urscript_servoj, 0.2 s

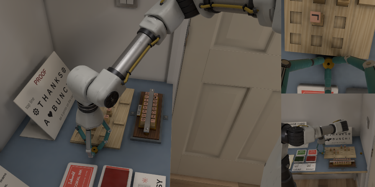R joints 78 32 -118 104 69 -60 -98, 502 -106 12, 0 0 -100, -100 3 0, 19, tips 0 -16 199, 14 9 199, -14 7 199. Torso joints 487. Base. Camera 138 265 691, 36 -68 -64, -86 -50 5
servoj([1.3608, 0.5645, -2.0589, 1.8135, 1.2038, -1.0511, -1.7165])
rq_move(227)
set_thumb([0.000, -0.016, 0.199])
set_index([0.014, 0.009, 0.199])
set_middle([-0.014, 0.007, 0.199])
set_torso([0.487])
set_base([0.000, 0.000, 0.0000])

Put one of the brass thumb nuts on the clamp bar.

servoj([1.4283, 0.5861, -2.0585, 1.8771, 1.2465, -1.0797, -1.7063])
rq_move(248)
set_thumb([0.000, -0.004, 0.194])
set_index([-0.003, -0.002, 0.193])
set_middle([0.002, -0.002, 0.193])
set_base([0.000, 0.000, -0.0002])
